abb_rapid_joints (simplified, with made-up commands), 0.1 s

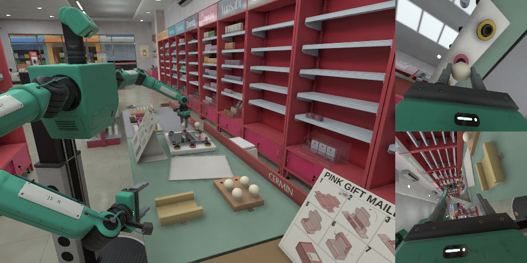R joints 54 86 -98 105 3 56 -46, 412 -350 183, 22 96 -16, 0 -16 -99, 74. L joints 51 90 -83 73 101 -60 -157, 383 780 94, 0 -1 -100, -69 72 0, 45. Torso joints 753. Base. Camera 646 -1005 618, -8 95 -30, 100 8 -2
T_ROB_R: MoveAbsJ [54.3,86.1,-97.7,104.5,2.9,56.2,-46.0], v10, fine, tool0;
T_ROB_R: g_MoveTo 74.2;
T_ROB_L: MoveAbsJ [51.1,90.3,-82.7,72.7,101.0,-60.0,-157.1], v10, fine, tool0;
T_ROB_L: g_MoveTo 44.9;
Set_torso [753.0];
Set_base [0.0,0.0,0.0];

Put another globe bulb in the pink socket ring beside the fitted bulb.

T_ROB_L: MoveAbsJ [51.1,90.2,-82.6,72.2,101.6,-60.2,-157.7], v20, fine, tool0;
T_ROB_L: g_MoveTo 58.2;
Set_base [-0.1,0.1,0.0];
